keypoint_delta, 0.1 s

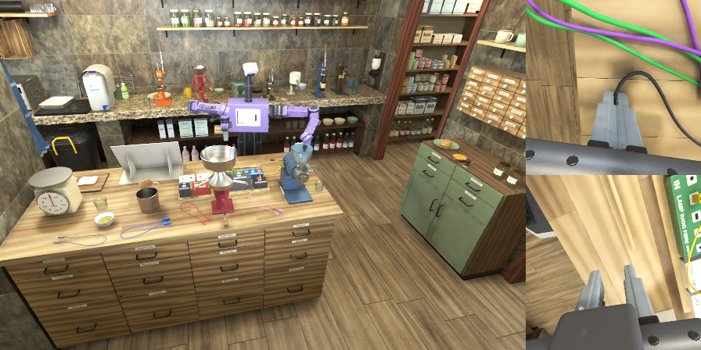R -245 890 1911, 3 100 1, 3 0 -100, 27. L 328 1111 1965, 0 100 0, -100 0 -7, 3. Base. Camera 1128, 1 53 85, 100 -1 0

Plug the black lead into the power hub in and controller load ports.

R500500500 L500500500476500499524500502 B500500500
